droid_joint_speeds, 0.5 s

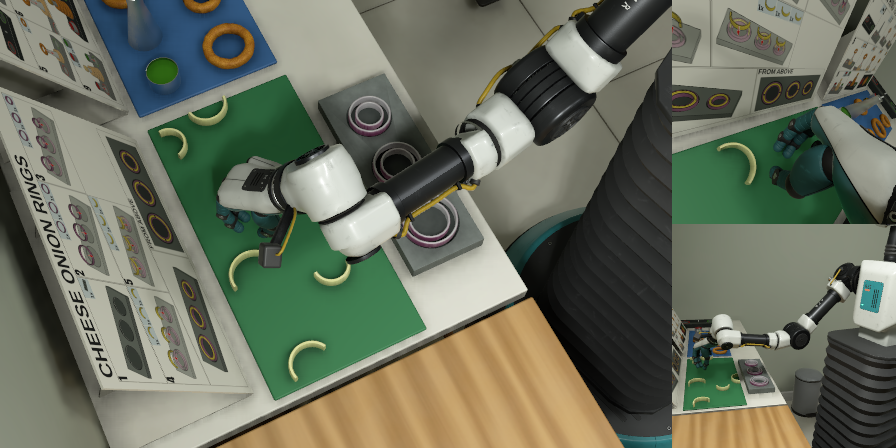R joints 36 7 63 -27 -82 65, 575 -389 874, -1 0 -100, 37 -93 0, 17, tips 15 31 124, 24 63 125, 6 63 126, -10 40 66, -22 39 59. Torso joints 388. Base. Camera 863 93 2065, -28 -31 -91, -75 66 1

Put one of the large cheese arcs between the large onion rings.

[0.28, -0.05, -0.68, -0.11, 0.35, 0.21, 0.82, 0.000, 0.000, 0.000, 0.000, 0.000, 0.000, 0.000, 0.000, -0.002, 0.000, 0.000, 0.000, 0.000, 0.000, 0.000, 0.000, 0.000, 0.000, 0.000]
